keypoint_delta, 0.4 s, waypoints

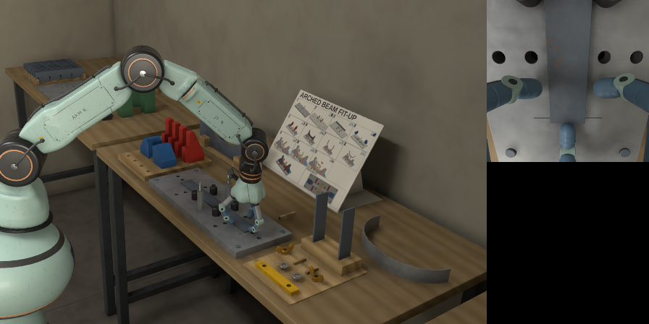R 31 812 1435, -7 99 11, 99 6 8, 56, tips 0 -36 137, 31 18 137, -31 18 137. Base. Camera 1706, 1 40 92, 100 -4 0

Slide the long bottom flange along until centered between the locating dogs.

R499502504503500501494500500t500500500i501501500m502499500 B500500500
